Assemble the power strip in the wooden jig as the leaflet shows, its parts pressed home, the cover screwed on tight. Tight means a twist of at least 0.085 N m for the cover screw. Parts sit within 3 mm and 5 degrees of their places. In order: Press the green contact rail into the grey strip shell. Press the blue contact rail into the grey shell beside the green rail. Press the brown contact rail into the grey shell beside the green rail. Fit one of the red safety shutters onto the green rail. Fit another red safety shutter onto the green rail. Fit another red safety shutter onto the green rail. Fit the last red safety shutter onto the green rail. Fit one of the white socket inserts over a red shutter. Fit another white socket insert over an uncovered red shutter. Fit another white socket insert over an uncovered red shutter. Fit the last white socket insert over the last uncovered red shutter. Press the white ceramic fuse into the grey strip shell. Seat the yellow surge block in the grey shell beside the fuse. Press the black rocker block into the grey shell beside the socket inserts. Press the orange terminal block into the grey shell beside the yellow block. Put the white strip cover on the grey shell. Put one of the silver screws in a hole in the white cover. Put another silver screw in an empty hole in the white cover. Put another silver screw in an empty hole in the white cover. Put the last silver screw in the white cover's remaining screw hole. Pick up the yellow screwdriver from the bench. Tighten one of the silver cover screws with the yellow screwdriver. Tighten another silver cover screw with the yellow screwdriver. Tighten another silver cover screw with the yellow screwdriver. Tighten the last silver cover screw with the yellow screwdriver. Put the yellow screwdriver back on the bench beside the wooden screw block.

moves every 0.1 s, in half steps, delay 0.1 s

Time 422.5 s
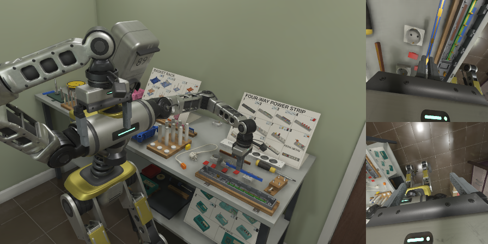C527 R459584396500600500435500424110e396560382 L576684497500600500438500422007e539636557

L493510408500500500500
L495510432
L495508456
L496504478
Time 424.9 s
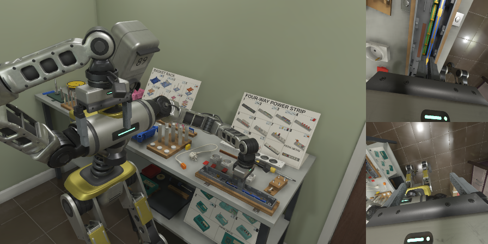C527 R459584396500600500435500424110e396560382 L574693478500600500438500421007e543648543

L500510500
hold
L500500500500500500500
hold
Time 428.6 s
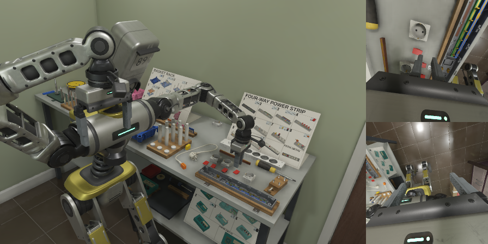C527 R459584396500600500435500424110e395559382 L575682513499600500437500422023e530604568

L501502613
L503504613
L502508605
L500512595
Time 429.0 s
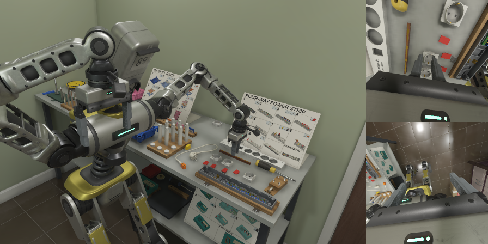C527 R459584396500600500435500424110e396560382 L576682538499600500438499422023e522590570

L500512575
L500510551
L500506526
hold
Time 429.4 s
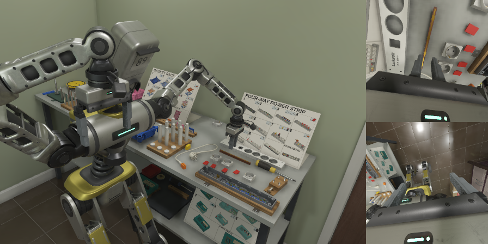C527 R459584396500600500435500424110e396560382 L576685552499600500438499422023e520590571

hold
hold
hold
L500512500
L500528500500500498500
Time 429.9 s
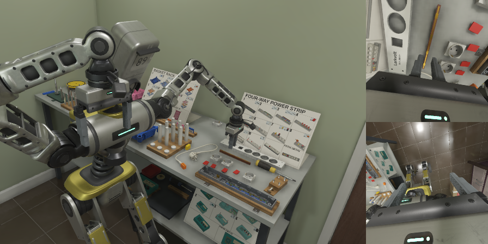C527 R459584396500600500435500424110e396560382 L576685552499600500438500422023e520590571

L502544500
L502550498
L502542498
L500528500
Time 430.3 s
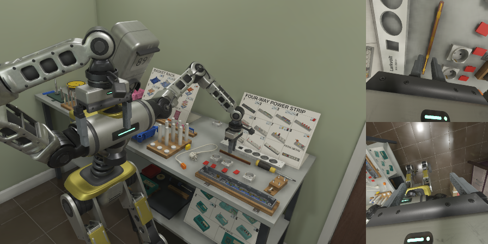C527 R459584396500600500435500424110e396560382 L576694552500600500438500422023e523595571

L500514500
hold
L500500500
L500500500500502500478
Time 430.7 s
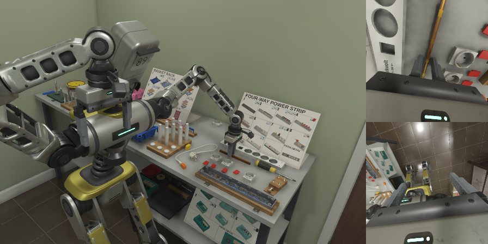C527 R459584396500600500435500424110e396560382 L576697552500600500438500422023e524596571

hold
hold
hold
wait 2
L499484496
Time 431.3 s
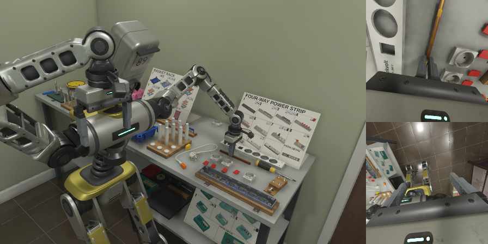C527 R459584396500600500435500424110e396560382 L576697552500600500437500422007e524596571

L500468486
L502458461
L503458435500498500500
L503466412
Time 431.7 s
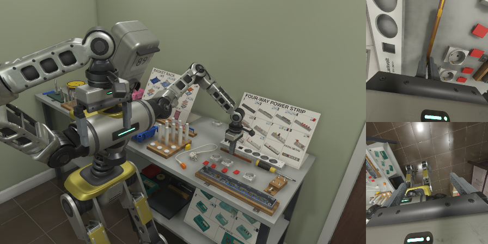C527 R459584396500600500435500424110e396560382 L577690546500600500437500422007e523593570

L503476400
L505484396
L504490394500500500500
L504496392
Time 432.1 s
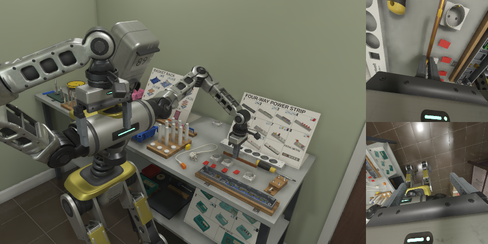C527 R459584396500600500435500424110e396560382 L577685524500600500438500422007e529603568

L504498394
L505500396
L505502398500498500500
L504506402
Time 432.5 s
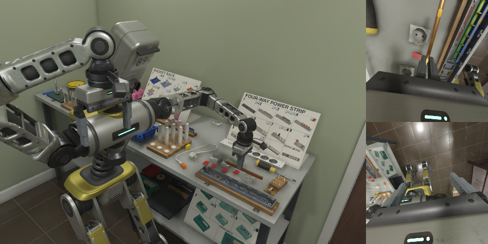C527 R459584396500600500435500424110e396560382 L577685501500600500438500422007e538633559

L503508410
L503506433
L501506457
L499504480
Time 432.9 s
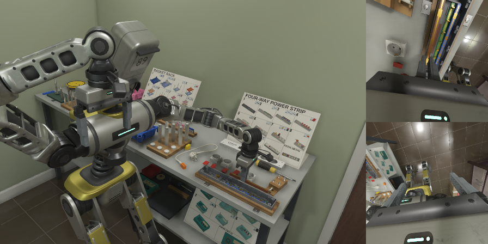C527 R459584396500600500435500424110e396560382 L578686484500600501438500421007e543644545

hold
hold
hold
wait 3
L500502500
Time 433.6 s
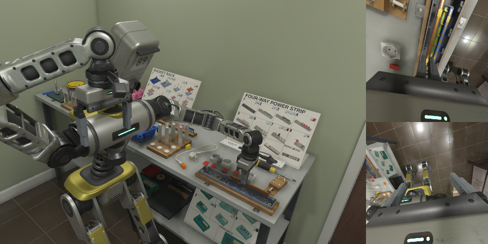C527 R459584396500600500435500424110e396560382 L578686483500600500438500421007e543645545

L500506498
L498510498500502500500
L498510500
L500510500
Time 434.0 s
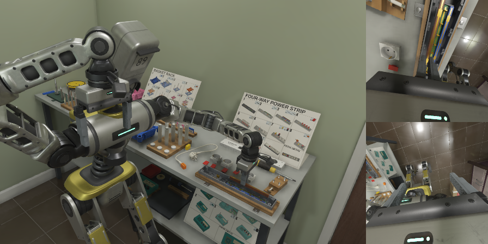C527 R459584396500600500435500424110e396560382 L577688483500600500438500422007e543645545

L500510500
L500510500
L500510500
L500510500
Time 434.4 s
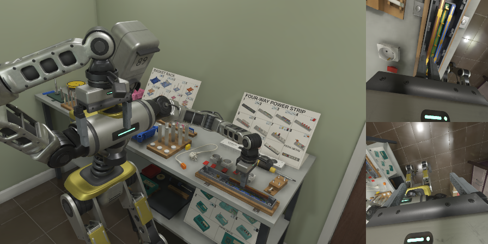C527 R459584396500600500435500424110e396560382 L577690483500600500438500422007e543646545

L500510500
L500510500
L500510500
L500510500
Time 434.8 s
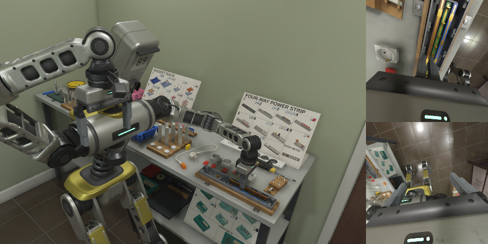C527 R459584396500600500435500424110e396560382 L577692483500600500438500422007e542646545

L500510500
L500510500
L500510500
hold
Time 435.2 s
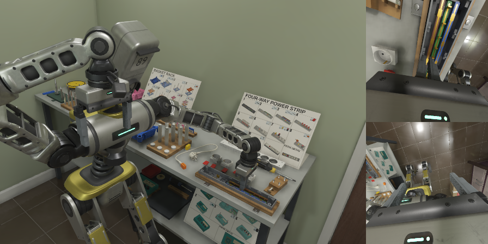C527 R459584396500600500435500424110e396560382 L578694483500600500438500422007e542647545

L500500500
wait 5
L500502500
L500504500
L498506500
hold
L498508502
hold
hold
L500504500
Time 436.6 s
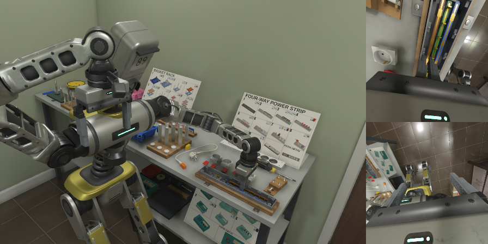C527 R459584396500600500435500424110e396560382 L578694483500600500438500422007e542647545

L500502500500500500510
L500502500500500500506
hold
hold
L500502502
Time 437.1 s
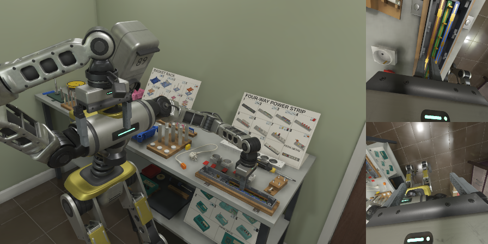C527 R459584396500600500435500424110e396560382 L578694483500600500438500422011e542647545

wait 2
L500500500
hold
L498496500
L498490498
L500486498
L497484496
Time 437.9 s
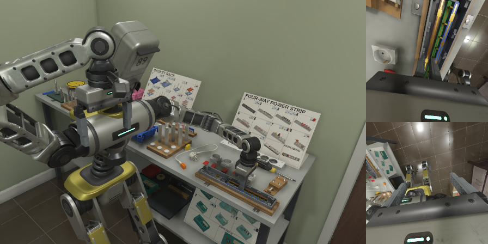C527 R459584396500600500435500424110e396560382 L577693483500600500438500422011e542647545

L496476499500498500500
L495468505500492502519
L486464525503474506500
L471466543506456509500e492464538
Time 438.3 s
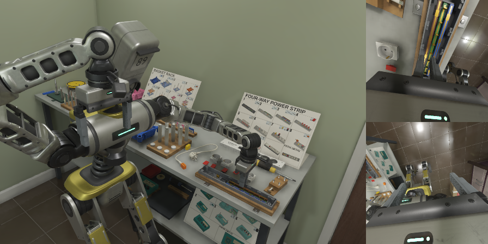C527 R459584396500600500435500424110e396560382 L576687483499600500442500419031e543644546

L460474562506440513500e484442560
L451484571505428515500
L448490574503426518500
L449494571501428518500
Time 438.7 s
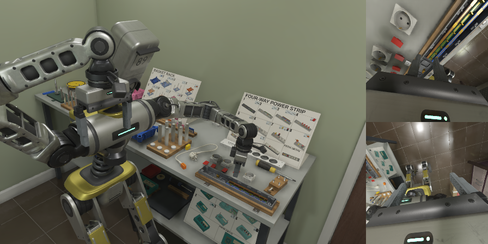C527 R459584396500600500435500424110e396559382 L567682497489599501485500401031e537629561

L451496569499432516500e454334550
L451498569496432515500e446334527
L450500573494428515500
L447504580492426515500
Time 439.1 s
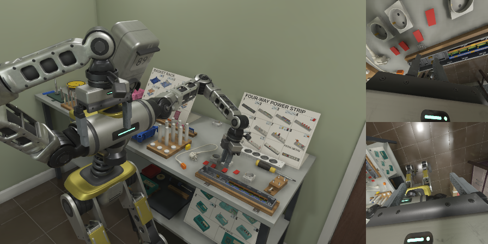C527 R459584396500600500435500424110e396560382 L556682513479597492537500407031e526595569

L447508582490432512500e423426515
L452512577491444510500e430456518
L462512561495462507500
L472510541497480505500
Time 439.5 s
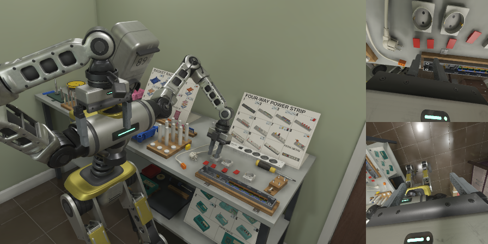C527 R459584396500600500435500424110e396560382 L546683530478594475575500434031e511583572

L482508523498492502500
L492504512
hold
hold
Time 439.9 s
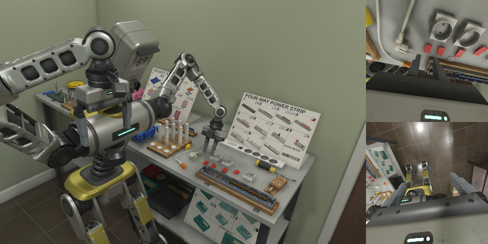C527 R459584396500600500435500424110e396560382 L543685534479594473579500439031e509582573

hold
hold
L500514500
L500528500
L500544500
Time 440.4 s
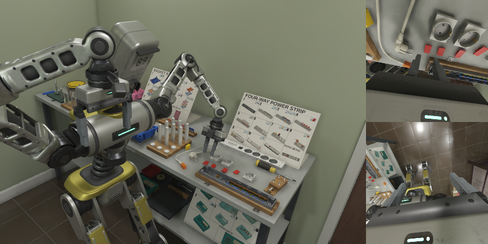C527 R459584396500600500435500424110e396560382 L543687534479594473579500439031e511584573

L500550502
L500542500
L500530500
hold
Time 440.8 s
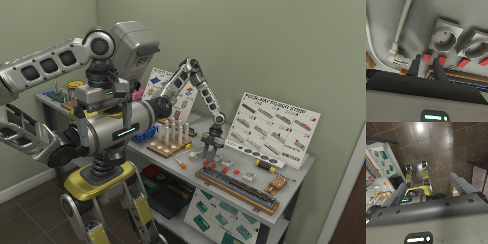C527 R459584396500600500435500424110e396560382 L543696534478594473579500439031e516589573

L500504500
hold
hold
L500500500500500500469
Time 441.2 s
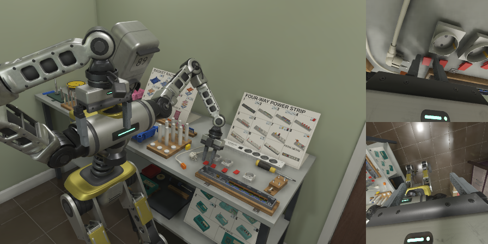C527 R459584396500600500435500424110e396560382 L543697534479594473579500439031e516589573

hold
hold
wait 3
L502484498
L505468493
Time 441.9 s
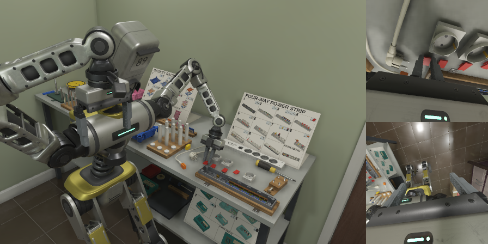C527 R459584396500600500435500424110e396560382 L543697534479594473579500439019e515589573

L516458475
L527454453500502500500
L536460435
L544470422
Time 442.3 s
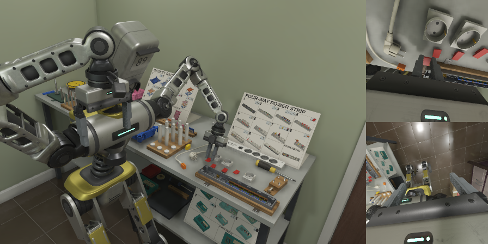C527 R459584396500600500435500424110e396560382 L547688527479594474578500438019e516588572

L548480415
L548486415
L550494414500502498500
L550500414
